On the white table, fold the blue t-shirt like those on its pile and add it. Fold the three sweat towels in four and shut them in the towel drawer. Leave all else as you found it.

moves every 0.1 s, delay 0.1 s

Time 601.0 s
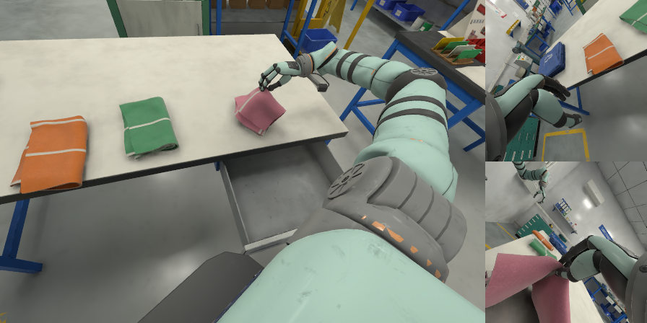C555 R523595384441579485424439476004t512529605i518545605m503545606e584553333 L391577257500600500568500426040t513487604i518435605m503434605e378558175 E457549

R507489484498498500500
R506492485m501490495
R505494489499499500500i499487495
R503496493t503522492
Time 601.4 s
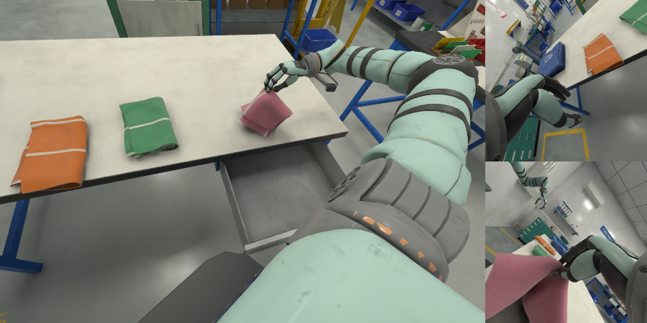C555 R526591378441579482425439476004t512529605i518545605m503545607e588545330 L391577257500600500568500426040t513487604i518435605m503434605e378558175 E457549

hold
hold
Ri499487494m500490495
hold
hold
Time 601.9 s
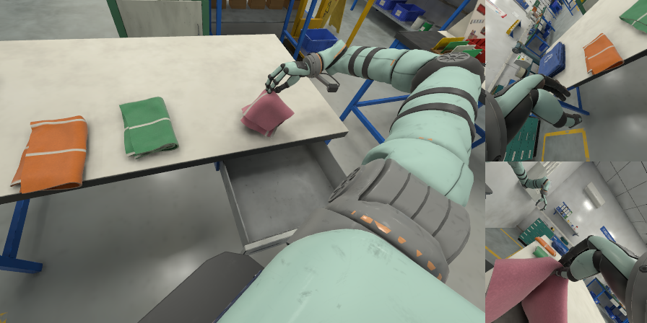C555 R527591377441579482425439476003t512529605i518545606m504545607e588543329 L391577257500600500568500426040t513487604i518435605m503434605e378558175 E457549

R500497498
hold
R500498498
hold
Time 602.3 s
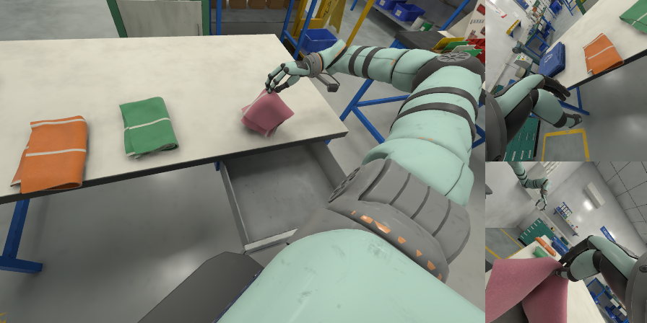C555 R526591377441579482425439476003t512529605i518545606m502545607e588543329 L391577257500600500568500426040t513487604i518435605m503434605e378558175 E457549

hold
R501497493
R501495488
R501495482
R501495478500499499500
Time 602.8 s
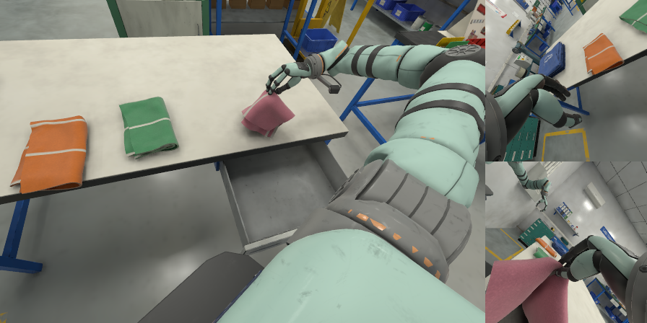C555 R527590374441579482425439476003t512529605i518545606m502545607e589540328 L391577257500600500568500426040t513487604i518435605m503434605e378558175 E457549

R501494474
R501495472500500499500
R501496472
R501496472500499499500
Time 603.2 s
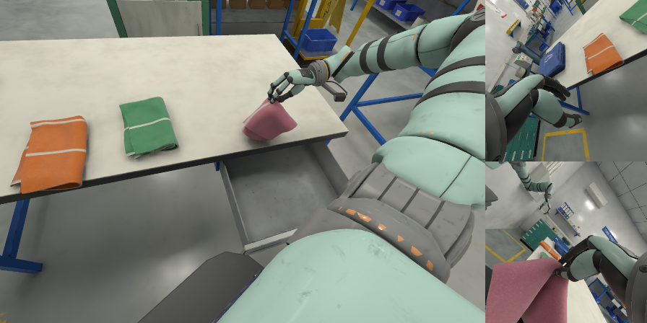C555 R527589363443580482424440476003t512529605i518545606m502545607e586524326 L391577257500600500568500426040t513487604i518435605m503434605e378558175 E457549

R501497472500499499500
R501497472
R500497472500500499500t503523491
R500498472
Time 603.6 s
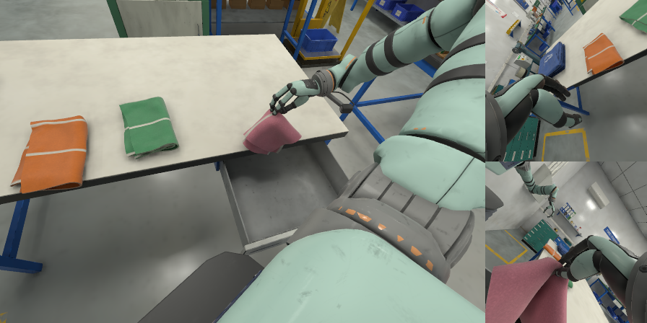C555 R527588351443581483423441476003t512529605i518545605m502544607e579512323 L391577257500600500568500426040t513487604i518435605m503434605e378558175 E457549

R499500472500499499500
R499501471
R499503470500499499500
R498505469
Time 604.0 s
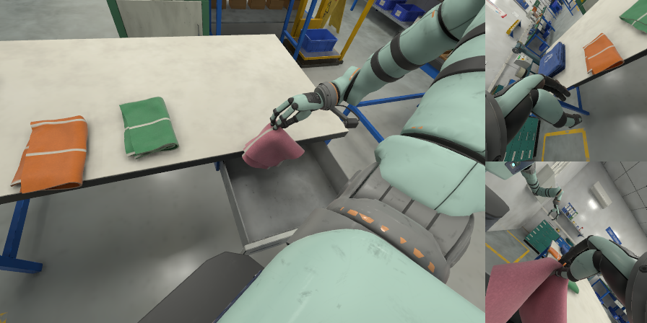C555 R527589339445581483422442475003t512529605i518545605m502544607e576505320 L391577257500600500568500426040t513487604i518435605m503434605e378558175 E457549

R498506470500499499500
R498508473
R498510477500500499500
R499510481500500498500
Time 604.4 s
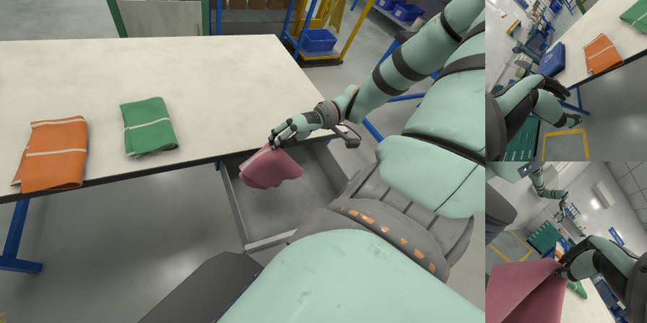C555 R526593326446582483422443475003t512529605i518545605m502544607e575503319 L391577257500600500568500426040t513487604i518435605m503434605e378558175 E457549

R499512485
R499516489500499499500
R500520491
R500524492501500498500
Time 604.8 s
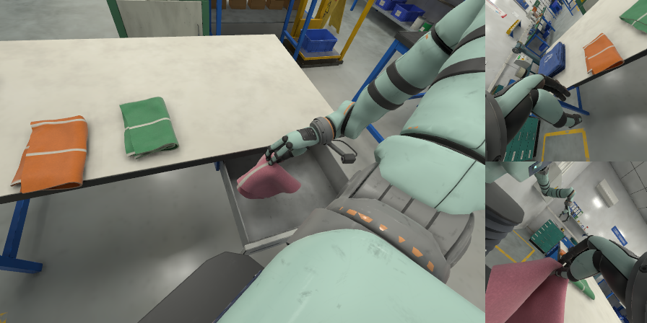C555 R525601321447583483421445474003t512529605i518545605m502544607e577507321 L391577257500600500568500426040t513487604i518435605m503434605e378558175 E457549

R500527493
R500527495
R500526496500500498500
R501526498501500498500
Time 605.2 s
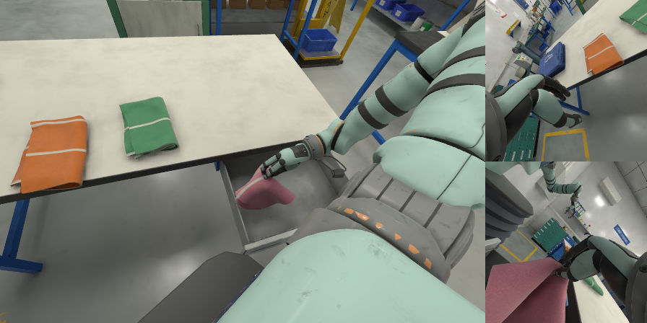C555 R525613318448584483420446474003t512529605i518545605m502544607e584519324 L391577257500600500568500426040t513487604i518435605m503434605e378558175 E457549

R502527499
R504527500501500498500
R505525501
R507521501
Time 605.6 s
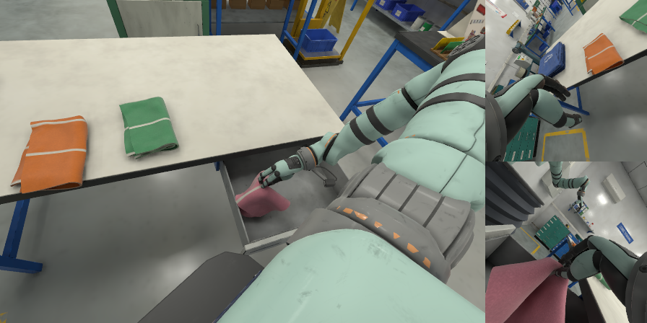C555 R526626318450585484419448473003t512529605i518545605m502544607e591533325 L391577257500600500568500426040t513487604i518435605m503434605e378558175 E457549

R511516503
R516511504500501498500
R522508506
R525507507501500499500
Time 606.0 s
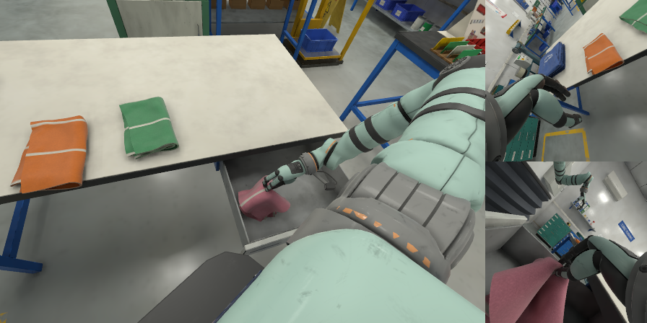C555 R532634320451586484418449474003t512529605i518544605m502544607e594540324 L391577257500600500568500426040t513487604i518435605m503434605e378558175 E457549

R526508507501500498500
R525509507501500498500
R523510507501500498500
R521511506501500497500
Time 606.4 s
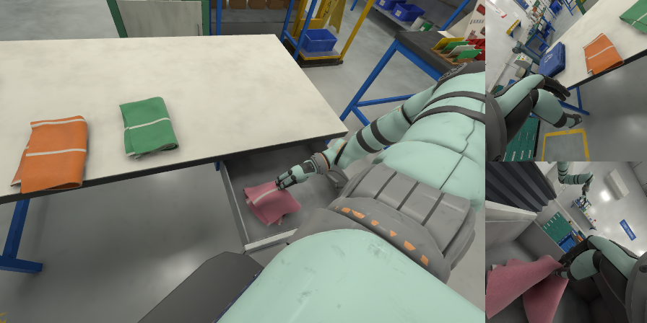C555 R543638324453587485417451473003t512529605i518544605m502544606e595542323 L391577257500600500568500426040t513487604i518435605m503434605e378558175 E457549

R519511505
R517511505501500498500
R513509503501500498500
R509505502501500498500
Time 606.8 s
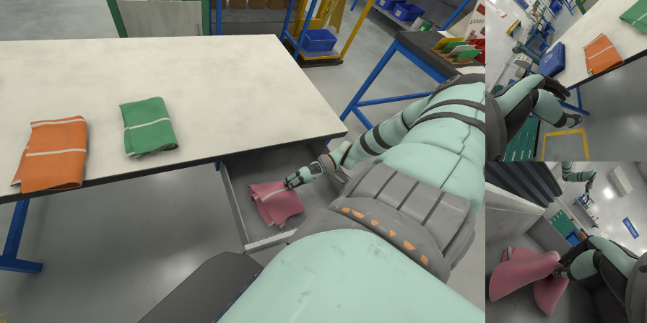C555 R551644326456588486416453473003t512529605i518544605m502544606e596546322 L391577257500600500568500426040t513487604i518435605m503434605e377558175 E457549

R505502500
hold
hold
hold
hold
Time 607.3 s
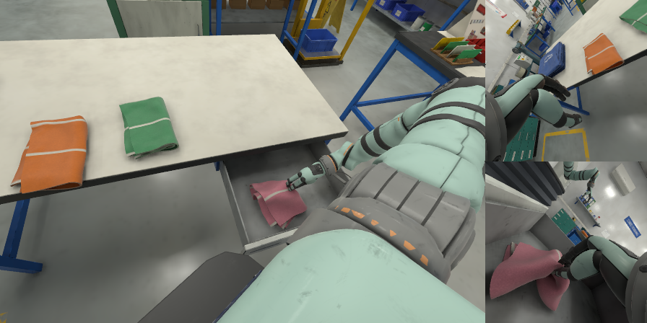C555 R553645327457589486415455473003t512529605i518544605m502544606e597548322 L391577257500600500568500426040t513487604i518435605m503434605e377558175 E457549

hold
R500499500
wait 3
R503499500
R506500501
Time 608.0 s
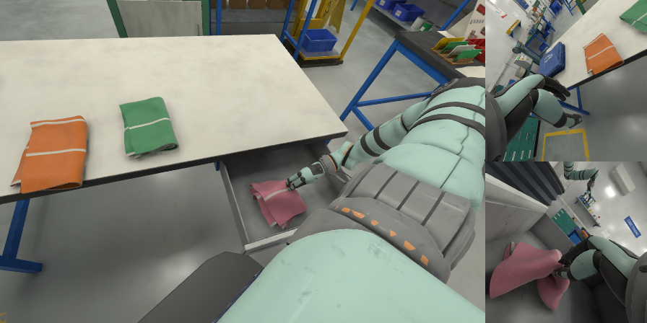C555 R553645327457589486415455473003t512529605i518544605m502544606e597548322 L391577257500600500568500426040t513487604i518435605m503434605e377558175 E457549

R509502501501500499500
R511504502501500498500
R512505502500500498500
R513506502501500498500
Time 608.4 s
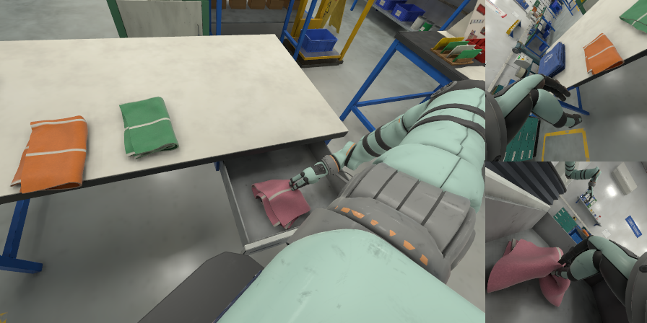C555 R557647328458590487415456472003t512528605i518544605m502544606e597549321 L391577257500600500568500426040t513487604i518435605m503434605e377558175 E457549

R513508502501500497500
R512508502501500496500
R510508502502500496500
R508508501502500496500
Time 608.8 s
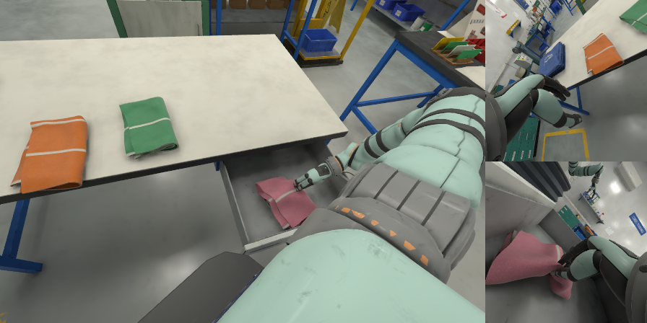C555 R562651330462592488413460472003t512528605i518544605m502544606e598552321 L391577257500600500568500426040t513487604i518435605m503434605e377558175 E457549

R506507500501500497500
R504504500501500498500
R502501500
hold
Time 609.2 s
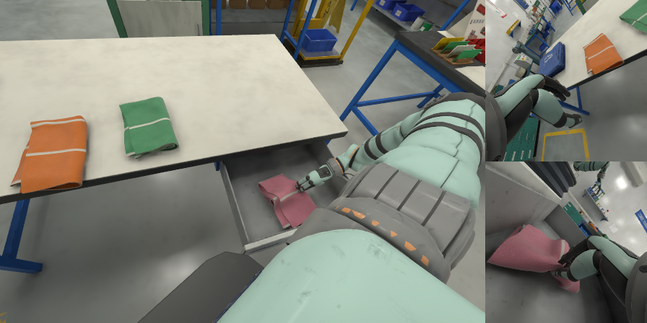C555 R565654330466593489411464471003t512528605i518544605m502544606e598554320 L391577257500600500568500426040t513487604i518435605m503434605e377558175 E457549

R500499499
hold
Rt503523491
Rt502515494i499495497m501497497
R500499499t501501498i500507500m501509499
Rt501491499i500514500m501512499
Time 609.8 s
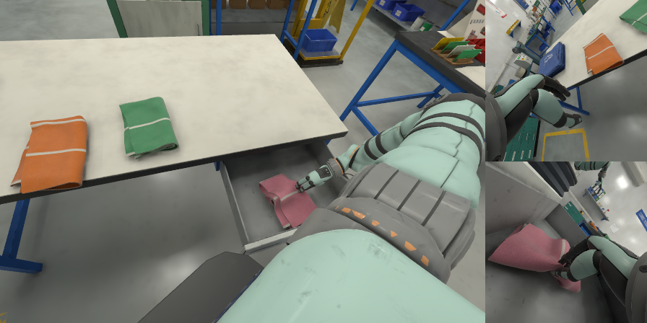C555 R566655330466593489411464471005t512528605i517546605m503546606e598554320 L391577257500600500568500426040t513487604i518435605m503434605e377558175 E457549

R499499499t501489500i501515500m501515500
Rt501488500i500513500m501512500
R499499499t500495500i500506500m500507500
R500498499i500501500m500502500
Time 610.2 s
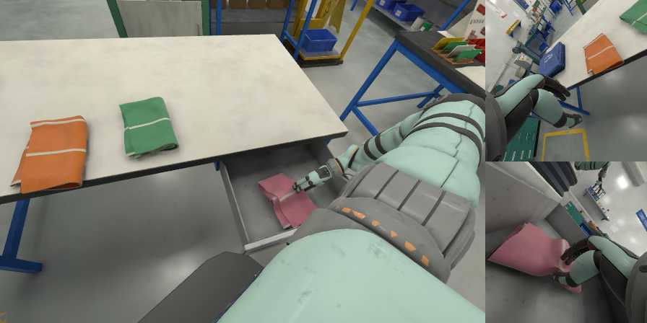C555 R565655330466593489411464471030t513518604i518561605m504560605e598554320 L391577257500600500568500426040t513487604i518435605m503434605e377558175 E457549

R502496499
R504495500
R504496500
R505496501
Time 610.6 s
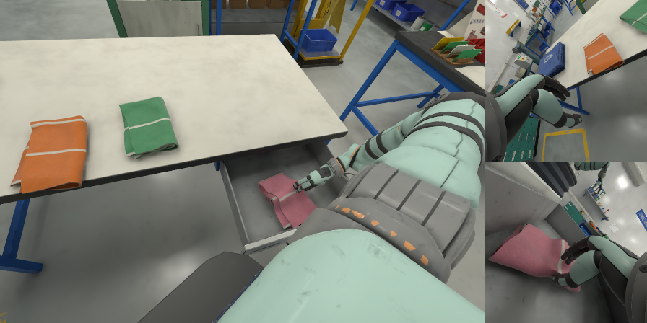C555 R566654331466593490411464471031t513518604i518561605m504561605e598554320 L391577257500600500568500426040t513487604i518435605m503434605e377558175 E457549

R506496501
R506497501
R506497501
R506497501
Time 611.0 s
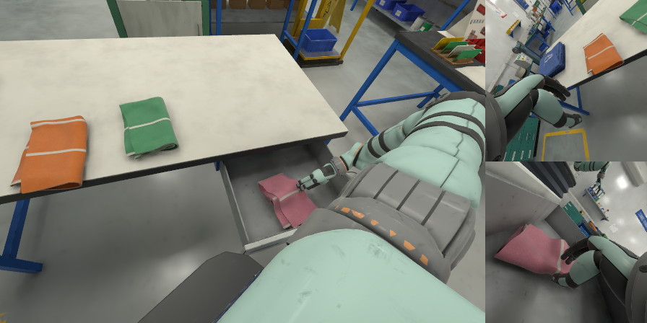C555 R569653331466593490411464471031t513518604i518561605m504561605e598553320 L391577257500600500568500426040t513487604i518435605m503434605e377558175 E457549

R506497501
R504497500
hold
hold
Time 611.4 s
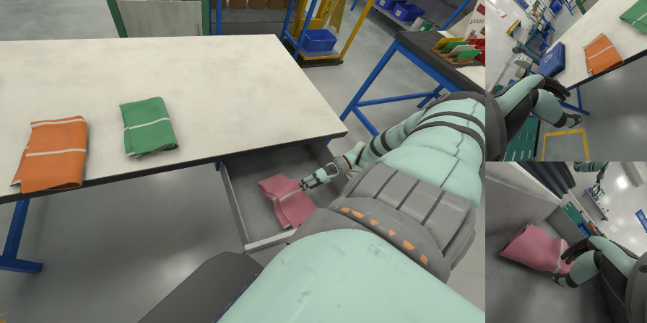C555 R571652332466593489411464471031t513518604i518561605m504561605e598553320 L391577257500600500568500426040t513487604i518435605m503434605e377558175 E457549

R499493499500500498500
R499487500501500497500
R498483500503500495500
R496481499504501494500
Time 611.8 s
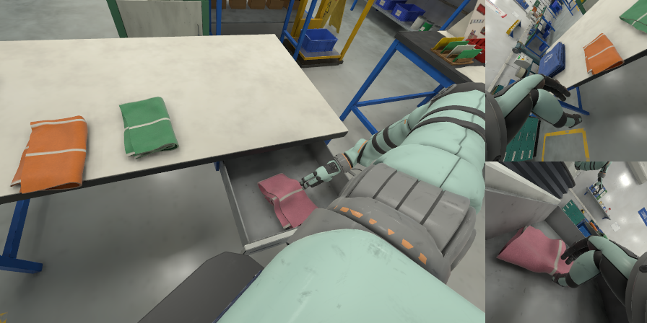C555 R570648332471595492409470470031t513518604i518561605m504561605e597546321 L391577257500600500568500426040t513487604i518435605m503434605e377558175 E457549

R494481498505501495500
R493483499506501496500
R493487499506501498500
R494491499504501499500
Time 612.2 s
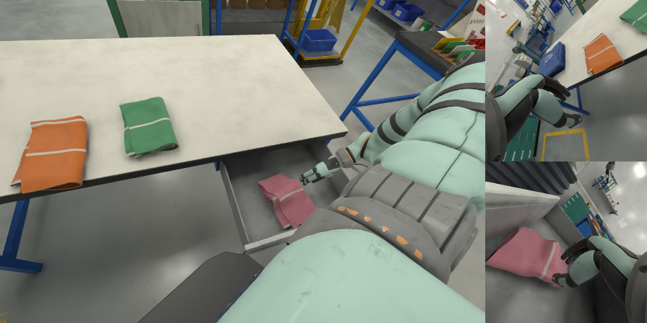C555 R568642333477597499407478470031t513518604i518561605m504561605e594536323 L391577257500600500568500426040t513487604i518435605m503434605e378558175 E457549

R497495499502500499500
hold
hold
R496499500502501500500t500503500i500498500m500497500
